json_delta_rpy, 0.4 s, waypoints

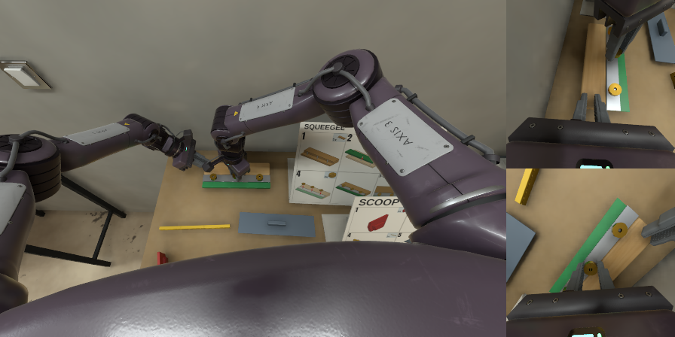R 495 1 894, 0 0 -100, 84 54 0, 25. L 560 105 886, -10 -63 -77, -99 15 0, 13. Base. Head -8 60. Camera 124 -8 1582, 49 -7 -87, -14 -99 0

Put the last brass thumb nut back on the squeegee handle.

{"right": {"position": {"x": -0.7, "y": -1.0, "z": -8.8}, "rotation": {"roll": 0.0, "pitch": -0.1, "yaw": 0.0}, "grip": 0.12}, "left": {"position": {"x": -0.7, "y": -0.7, "z": -10.9}, "rotation": {"roll": 0.0, "pitch": 0.0, "yaw": -0.1}}, "head": {"pan": -0.1, "tilt": 0.0}}
